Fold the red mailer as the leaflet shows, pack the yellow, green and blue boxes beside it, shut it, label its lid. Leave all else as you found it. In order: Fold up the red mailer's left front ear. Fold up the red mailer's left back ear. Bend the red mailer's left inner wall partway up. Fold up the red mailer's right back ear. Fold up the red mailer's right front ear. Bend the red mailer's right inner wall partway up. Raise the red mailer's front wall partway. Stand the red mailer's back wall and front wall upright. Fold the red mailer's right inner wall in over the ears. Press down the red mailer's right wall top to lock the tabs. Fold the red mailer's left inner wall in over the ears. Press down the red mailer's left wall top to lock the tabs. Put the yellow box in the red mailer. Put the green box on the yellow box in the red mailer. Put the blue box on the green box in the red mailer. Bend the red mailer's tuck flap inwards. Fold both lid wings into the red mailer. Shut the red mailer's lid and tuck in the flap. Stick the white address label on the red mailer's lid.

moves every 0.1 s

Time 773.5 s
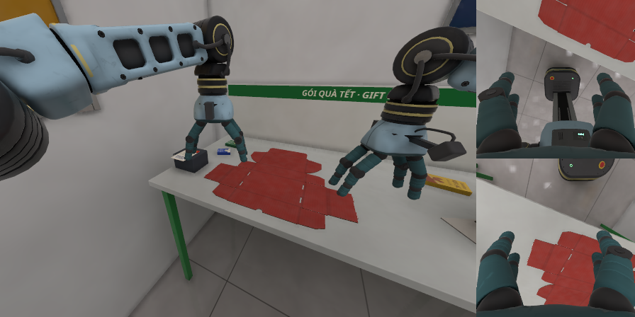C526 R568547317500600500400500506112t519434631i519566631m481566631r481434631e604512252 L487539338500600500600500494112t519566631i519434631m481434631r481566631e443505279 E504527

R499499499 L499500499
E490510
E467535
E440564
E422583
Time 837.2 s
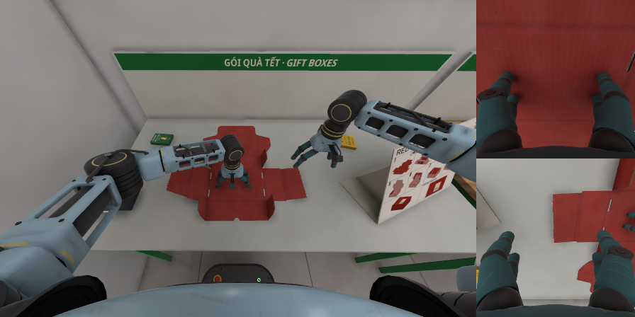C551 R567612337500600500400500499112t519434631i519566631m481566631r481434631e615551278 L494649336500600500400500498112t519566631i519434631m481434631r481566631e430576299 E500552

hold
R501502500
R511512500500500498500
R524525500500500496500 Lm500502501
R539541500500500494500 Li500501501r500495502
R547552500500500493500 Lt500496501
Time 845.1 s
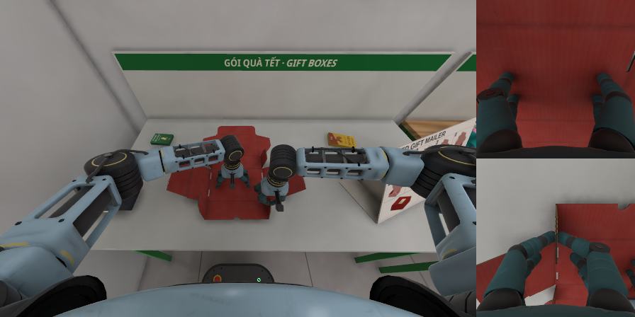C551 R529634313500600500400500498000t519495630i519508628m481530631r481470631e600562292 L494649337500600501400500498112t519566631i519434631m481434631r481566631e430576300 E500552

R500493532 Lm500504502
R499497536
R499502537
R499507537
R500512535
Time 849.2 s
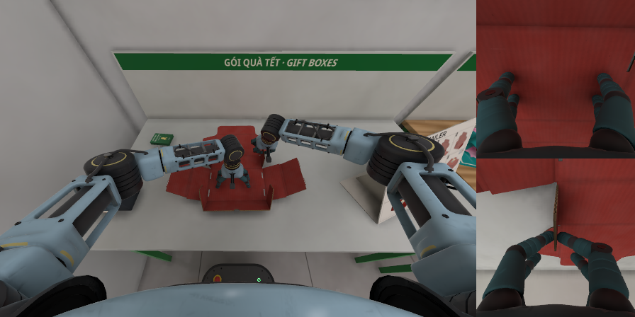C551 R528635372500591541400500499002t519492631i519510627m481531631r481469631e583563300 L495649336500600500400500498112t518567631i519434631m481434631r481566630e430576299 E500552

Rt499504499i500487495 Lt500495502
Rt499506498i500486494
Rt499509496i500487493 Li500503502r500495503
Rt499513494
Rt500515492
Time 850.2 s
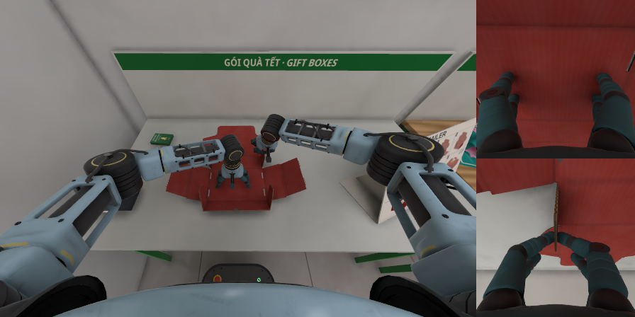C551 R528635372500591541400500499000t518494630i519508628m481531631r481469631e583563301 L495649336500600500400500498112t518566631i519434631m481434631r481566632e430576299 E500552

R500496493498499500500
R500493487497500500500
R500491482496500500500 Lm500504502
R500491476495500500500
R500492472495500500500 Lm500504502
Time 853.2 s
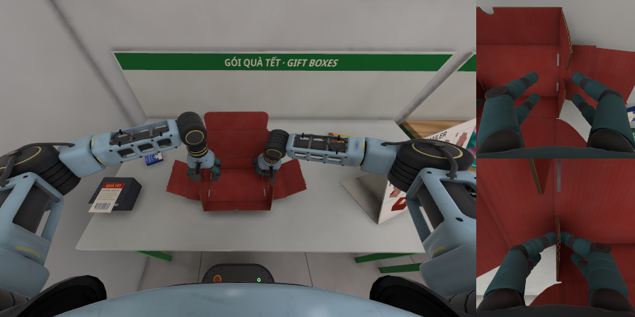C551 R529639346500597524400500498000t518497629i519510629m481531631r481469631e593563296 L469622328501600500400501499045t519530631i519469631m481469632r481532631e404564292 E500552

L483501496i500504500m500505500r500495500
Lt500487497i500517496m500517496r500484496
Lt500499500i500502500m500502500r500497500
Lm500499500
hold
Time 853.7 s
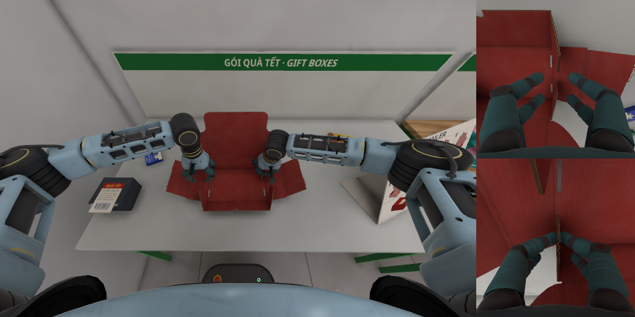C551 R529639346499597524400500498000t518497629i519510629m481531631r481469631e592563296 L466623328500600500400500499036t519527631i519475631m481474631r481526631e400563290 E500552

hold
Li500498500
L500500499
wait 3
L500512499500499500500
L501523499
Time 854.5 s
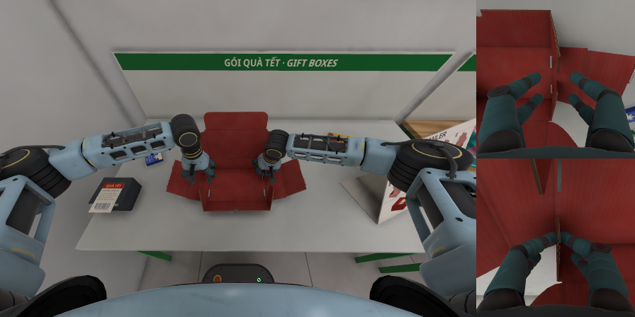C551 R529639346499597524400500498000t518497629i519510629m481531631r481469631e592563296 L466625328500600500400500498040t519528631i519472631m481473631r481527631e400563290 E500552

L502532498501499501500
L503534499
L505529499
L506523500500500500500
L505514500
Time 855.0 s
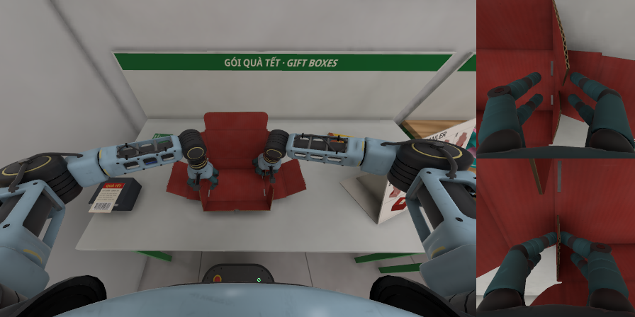C551 R529639346499597524400500498000t518497629i519510629m481531631r481469631e592563296 L468637327499600500400499498040t519528631i519472631m481472631r481527631e402569290 E500552

hold
hold
hold
hold
Lt500483500i500510501m500510501
Lt500481500i500517496
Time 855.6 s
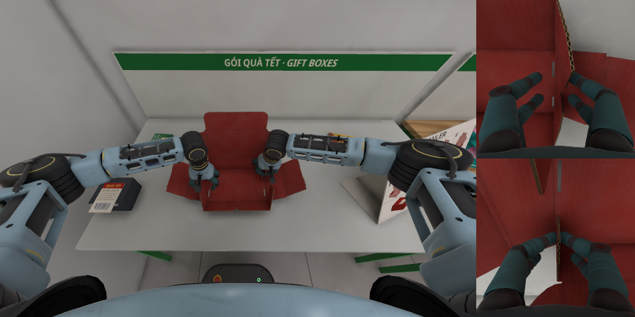C551 R529639346499597524400500498000t518497629i519510629m481531631r481469631e592563296 L468638327500600500400500498028t519520632i519476632m481476632r481527631e403569290 E500552

Lt500481498i500518495m500511500
Li500518494m500509499
Li500515495
Lt500497500i500513496
Lt499495499i500514494
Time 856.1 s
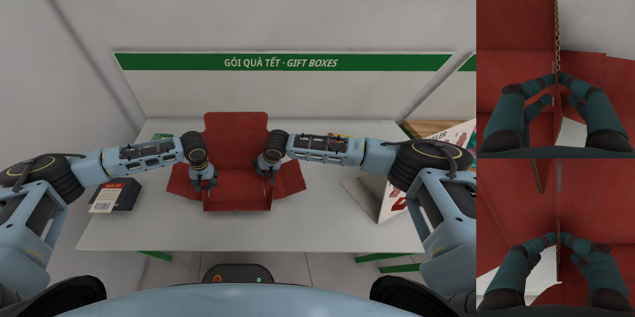C551 R529639346499597524400500498000t518497629i519510629m481531631r481469631e592563296 L468638327500600500400500498000t519508631i519493627m481486631r481527631e403569290 E500552

Lt499492498i500515492
Lt499489496
Lt500486494
Lt500484491
Lt500482489
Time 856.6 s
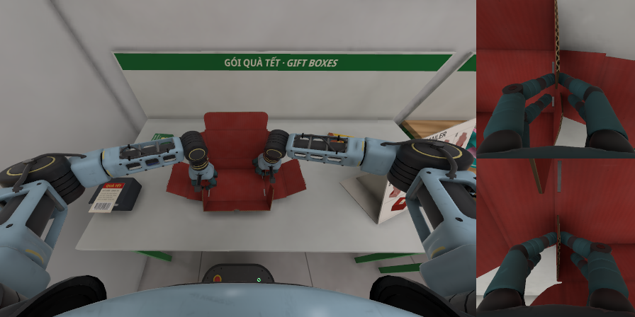C551 R529639346499597524400500498000t518497629i519510629m481531631r481469631e592563296 L468638327499600500400499498000t518507631i519493627m481487631r481527631e403569290 E500552

hold
hold
hold
R501504500 L500502502
R501505499 L500505505
L501508508501500501500
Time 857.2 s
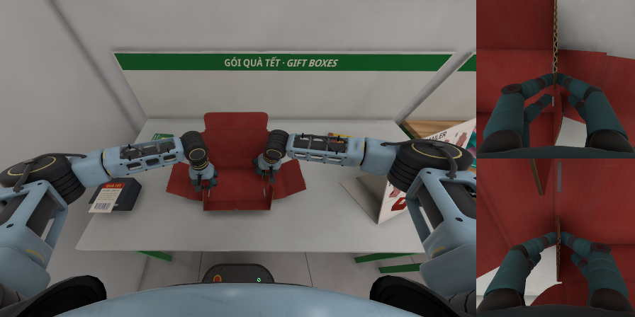C551 R529639346499597524400500498000t518497629i519510629m481531631r481469631e592563296 L468638328499600500400499498000t518505630i519492627m481487631r481527631e404570290 E500552

R501506499 L503510510503500503500
R501506499 L505511510505499507500
R501506499 L508512509508499510500
R501505499 L509513508509499513500
L510514507510499513500
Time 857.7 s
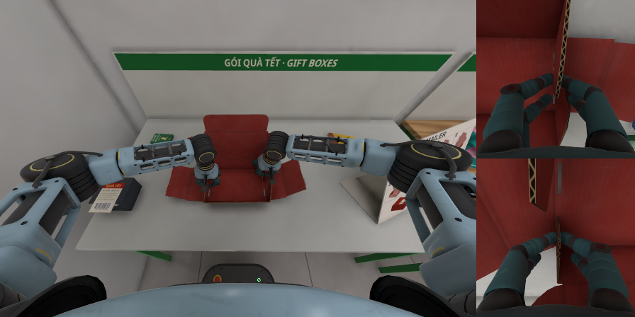C551 R529640346499597524400500498000t518497629i519510629m481531631r481469631e592563296 L470642332490599507401490497000t518504629i519491628m481487631r481528631e410571294 E500552

Rt501495502 L510514506510498514500t501501501
Rt502493503 L511515505510498513500t501502502r500497499
Rt502492504 L510515504508498511500t502502502r500496499
Rt502499501 L510514502505499509500t501495500r500498500
Rt501507498 L507511500t501488496
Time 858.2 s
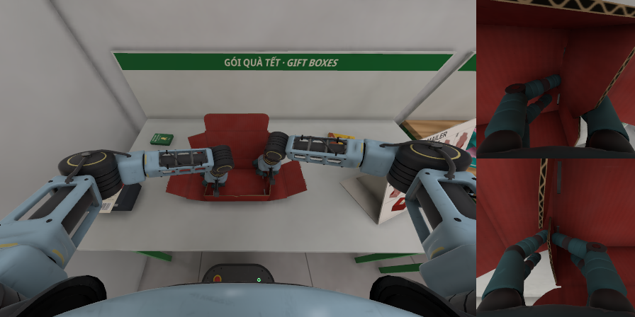C551 R529641345500597524400500498000t520486633i519501625m481531631r481469631e592564295 L474647335472595517404473493000t519513633i519500624m481487631r481528631e421574297 E500552

Rt499516494 L504510499t500481492
L501510499
Rt498510495 L500510499
Rt498514492
Rt498518489
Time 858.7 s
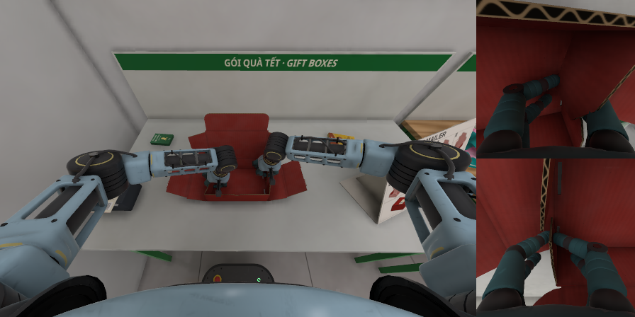C551 R529641346500597524400500498000t518489632i519503625m481531631r481469631e592564296 L475648335471595515404472494000t519510632i519498623m481487631r481528631e423574298 E500552

Rt499522487 Lt499491495
Rt501524485 Lt498487493m500501500
Rt502526484 Lt498483490
Lt499478487m500500501
Lt500475486
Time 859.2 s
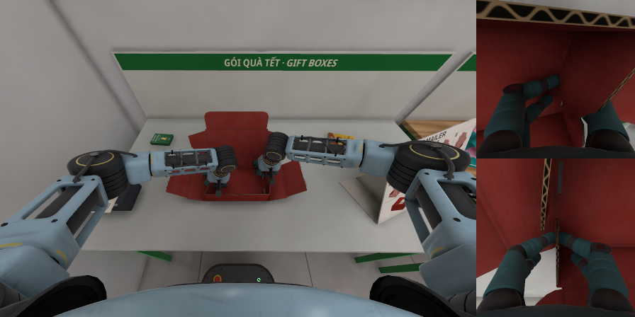C551 R529641346500597524400500498000t519496628i519509627m481531631r481469631e592564296 L475648335471595515404472494000t517510631i519499623m481489631r481528631e423574298 E500552

Lt501474485m500498502
hold
hold
Lm500504499r500496500
Lm500515492r500490501
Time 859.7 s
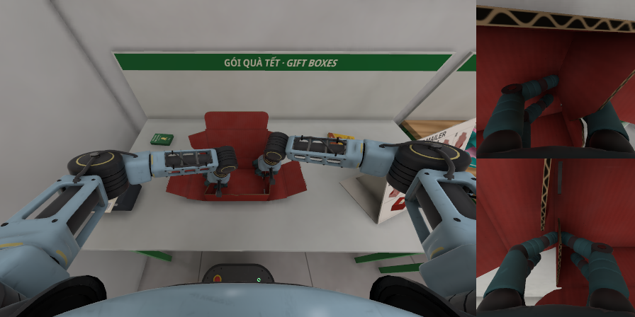C551 R529641346500597524400500498000t519498628i519511628m481531631r481469631e592564296 L475648335471594516404472494000t518508630i519497623m481490631r481527631e423574298 E500552

Lr500482495
Lr500482495
Lr500482493
Lm500506497r500483493
Lm500508495r500483492
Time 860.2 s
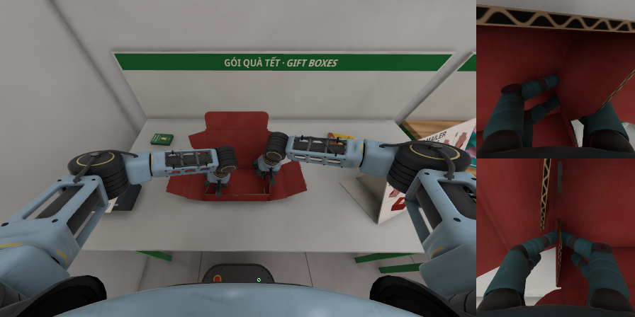C551 R529641346500597524400500498000t519498628i519511628m481531631r481469631e592564296 L475649335471594515404471494000t518508630i519497623m481500625r481514629e423574298 E500552

Lr500483492
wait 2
Rt500510494i500491496
Rt500499500i500499500
R500491498i500501500m500498500r500502500
R500475497499500500500i500499500m500495500r500505500
R502462493495500500500m500492500r500508500
R504459486487501500500m500491500r500509500
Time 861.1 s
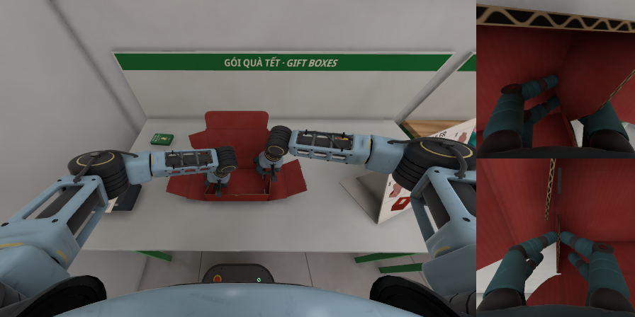C551 R529633344499598521400500498001t519496628i519513629m481526631r481474631e594561296 L475649335471594515404471494000t518508630i519497623m481500625r481514629e423574298 E500552

R504468484484501500500t500502499i500498499m500491500r500509500
R502481489t500492501i500501500
R501492495t500488502i500504501m500496500
Rt500488503i500505502
Rt500492502
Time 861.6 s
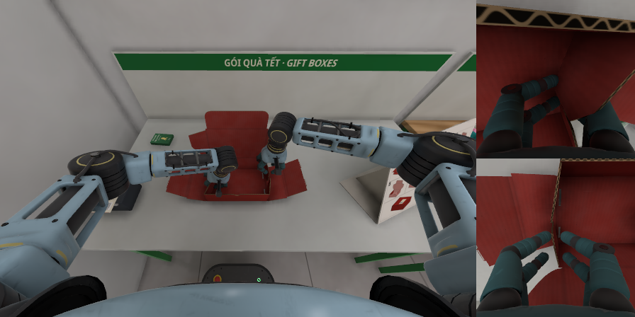C551 R530626340500600509400500499014t519485630i519515630m481518631r481481631e594558296 L475649335471594515404471494000t518508630i519497623m481500625r481514629e423574298 E500552

Ri500503502
Rt500504501i500498501m500495500r500506500
R500501502499500500500t500504500i500497501
R501503504498500500500t500505500i500496500m500495500r500506500
R501504505t500505500i500495500m500495500r500506500
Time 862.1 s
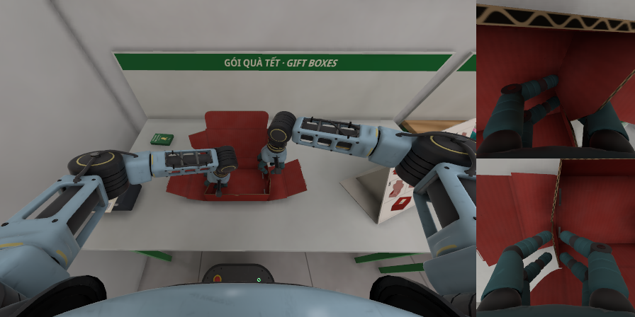C551 R530627341500600508400500499010t519488631i519514631m481514631r481487631e594558296 L475649335471594515404471494000t518508630i519497623m481500625r481514629e423574298 E500552

R501504506498499500500t500505500i500495500m500495500r500506500
R501504505498499500500t500505500i500495500m500495500r500506500
R501505505498500500500t500505500i500495500m500495500r500506500
R501506504i500495500m500495500
R501507502t500501500i500499500m500499500r500502500
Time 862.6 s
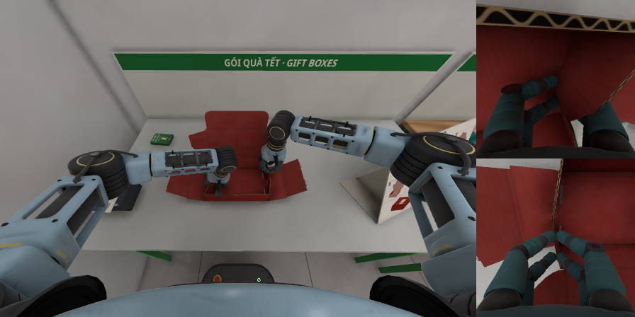C551 R531629343500600505400500499000t519494631i519508631m481508631r481494632e592559297 L475649335471594515404471494000t518508630i519497623m481500625r481514629e423574298 E500552

R500507501t500509496i500486494m500487494r500514493
R499506500t500505498i500494497m500494497r500507497
R496505500t500508496i500489495m500489495r500512494
R493504499t500504499i500495498m500495498r500506498
R494505497t500503499i500495498r500504498
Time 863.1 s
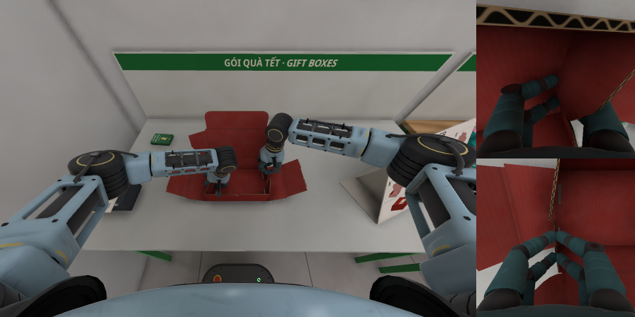C551 R530631343500600505400500499000t519495631i519507631m481506631r481496631e591560297 L475649335471594515404471494000t518508630i519497623m481500625r481514629e423575298 E500552

R496506495m500497499r500503498
R498508494m500498498r500502498e499499501
R499510493t500503498i500496497m500499498r500501498e499500500 Le501500501
R500509494i500496498m500500499r500500499e500501500
R500507495m500501500
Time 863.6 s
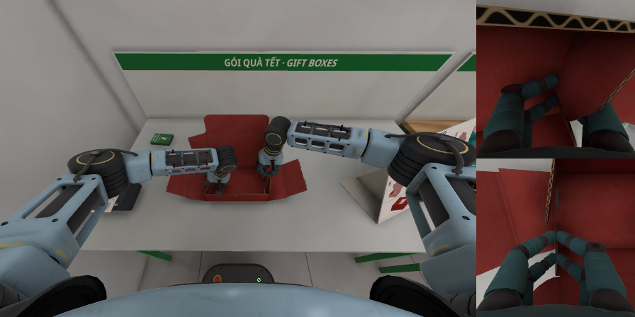C551 R529632341500600506400500499000t519495631i519508631m481506629r481496629e591560297 L475648335471594515404471494000t517508630i519497623m481498627r481512629e424574299 E500552

R501501497t500502499m500501500r500499500
R501496498m500501500
R500492499m500501500r500499500
R500489498
R502489490
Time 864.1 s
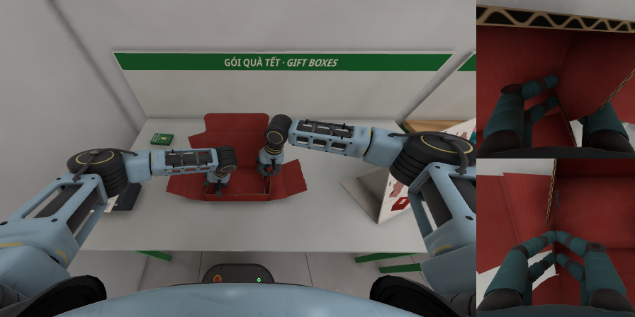C551 R529630341500600505400500499000t519495631i519508631m481508629r481495629e592559297 L475648335471594515404471494000t518508630i519497623m481498626r481512629e423573298 E500552

R504493481501500500500i500496498
R505496475502500500500
R505498474503500500500m500499500r500501500
R504501481t500502499
R502505490
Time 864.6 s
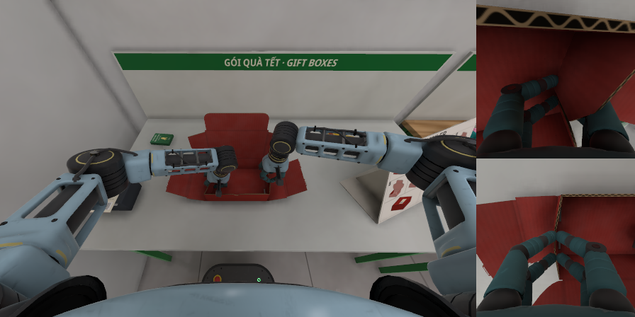C551 R531628332500600509400500499000t519495631i519508631m481508629r481494629e598558294 L475648335471594515404471494000t518508630i519497623m481498626r481512629e423573299 E500552

R501507496
R500506499m500498500r500502500
R497505500t500502499
R494504500t500503498i500493497m500494498r500506498
R494506502t500503499m500493498r500507498
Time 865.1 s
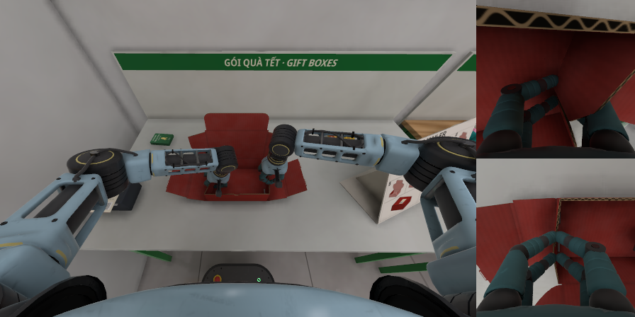C551 R530630331500600508400500499000t519496630i519506630m481508630r481495630e597559294 L475648335471594515404471494000t518508630i519497623m481498626r481512629e423573299 E500552

R496508504t500503499
R498510505m500493497r500507497
R499512506t500504499i500494498m500492497
Rr500508497
R500509503m500493497r500507497
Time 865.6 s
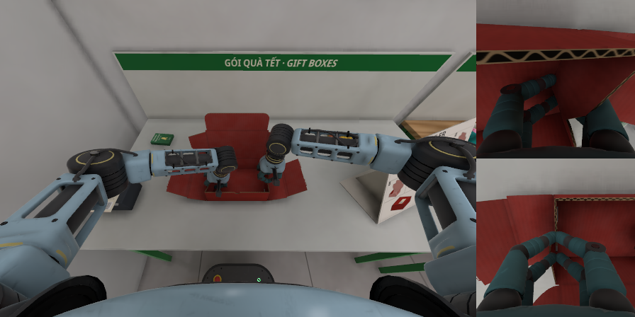C551 R529631334499600508400500499000t519497629i519505629m481507630r481495630e596560296 L475649336471594516404471494000t518507629i519494625m481498626r481512629e424574299 E500552

R501504501m500492497r500508497
R501499501m500493497r500507497
R501494501m500492497r500508497
R501491501
R501492501t500505498i500492497m500490496r500509496
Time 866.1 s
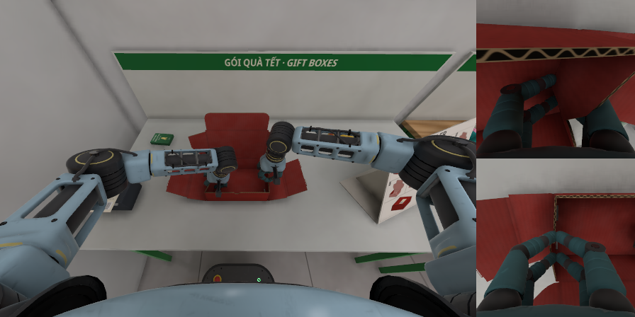C551 R529629333500600508400500499000t519496630i519506630m481507630r481495631e596559295 L474648335471594516404471494000t518507629i519494625m481498626r481512629e423573299 E500552

Rt500506498i500490497m500489496r500511496
R500498500t500507497i500489495m500488495r500512495
Rt500508496i500487494m500487494r500513494
Rt500509495i500486493m500485493r500514492
Rt500510495i500485492m500484492r500515492
Rt500511495i500483492m500483492r500516491
Rt500504498i500493497m500492497r500507497
R502500500t500502499i500496498m500496498r500504498
Ri500496498
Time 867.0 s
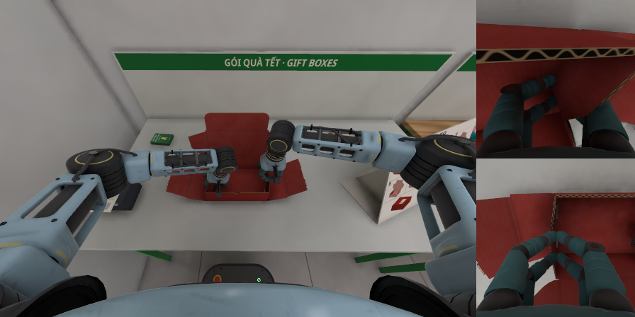C551 R529628333500600508400500499000t519495631i519507631m481507631r481495631e596559295 L474648335471594517404472493000t518507629i519494625m481498626r481512629e423573299 E500552

Rt500502499i500496498r500504498
Ri500496498
Rm500496498
hold
R500501500r500504498
R507497501t500499500i500499499m500499499r500501499 L500507500501500498500
R519489504499500501500t500488501i500510501m500510501r500488501 L499506500500501493500
R536482506498500503500t500476501i500523501m500522501r500475501e525489483 L498506500498503489500
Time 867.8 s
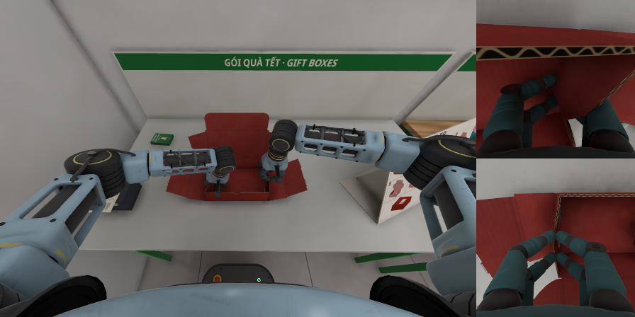C551 R531627334499600508400500499001t519492631i519509631m481509631r481493631e598558294 L474648335473595516404474494000t518507629i519494625m481498626r481512629e422573298 E500552

R551480507497500504500t500474500i500525500m500525500r500473500e534487474 L497506501497503485500
R564484506497500505500e540488465 L497506501496503483500
R571490505497500505500t500492499i500509499m500509499 L496506501495502483500
R575494504497500505500 L497506501495501485500
R577497503497500505500r500499500 L497507501495501487500
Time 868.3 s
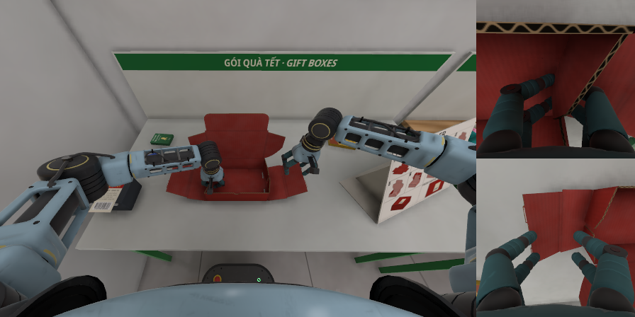C551 R556621336492600504400492499050t519466631i519533631m481533631r481467631e613554280 L473648335494599511400494499000t517505629i519493626m481497626r481511628e412573294 E500552

R570506502497500505500t500501500 L498507501496500490500
R558521502497500504500i500499500m500499500r500501500
R540534501497500504500
R522538501498500503500 L499506501499500498500
R509531500
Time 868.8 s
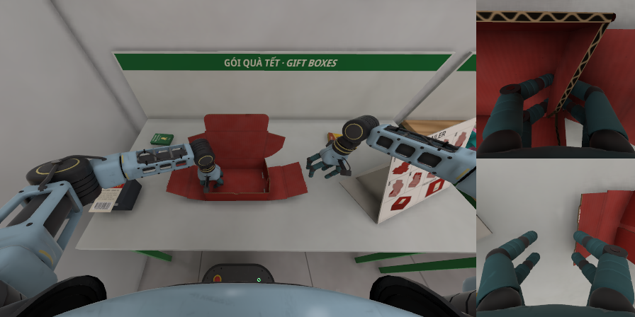C551 R579630337485599500401485499049t519467631i519533631m481533631r481467631e619557271 L473648335503600508400503499000t517505629i519491627m481497626r481511627e409574293 E500552

R502518500
R500508499500500500500
R499502500
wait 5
R498499500
hold
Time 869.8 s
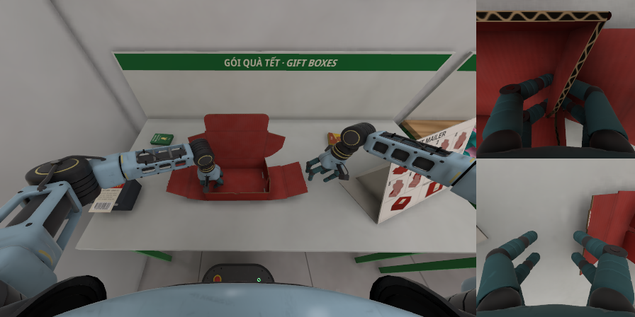C551 R579634337484599500401484499049t519467631i519533631m481533631r481467631e619558271 L473648335503600508400503500000t517504629i519491627m481497627r481511627e409574292 E500552

hold
hold
R502511502500500503500
R505521503500500505500
R502522503500500505500e497505504
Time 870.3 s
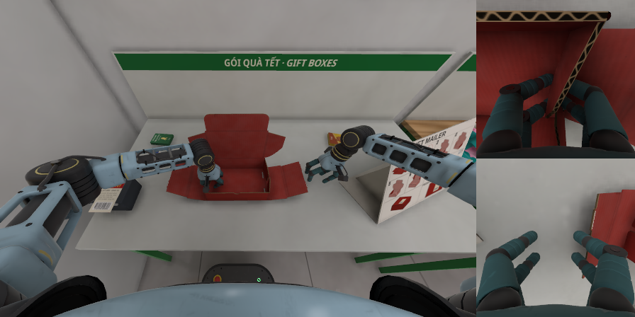C551 R580637337482598499402482499049t519467631i519533631m481533631r481467631e618559271 L473648336503600508400503500000t517504629i519491627m481497627r481511627e409574293 E500552

R496513502
R487497501500500504500
R479485500500500505500
R470474500500500508500
R463469500500500510500
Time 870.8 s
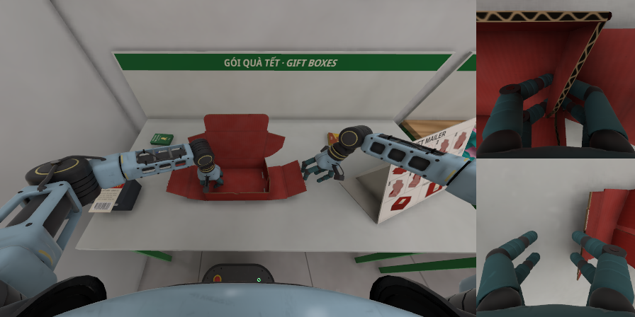C551 R574636338475597500403475499047t519467631i519531631m481531631r481467631e618559272 L473649335503600508400503500000t517504629i519491627m481497627r481511627e409574292 E500552

R458468500500500512500i500502500m500502500 L499506500499499501500
R454469500500499512500i500503501 L500506501499499502500
R450472500500499512500m500503501 L500506501498499502500
R450477499499500510500i500503501 L500506501498499502500
R455489499499500508500m500502500e491500514 L500506500498499502500
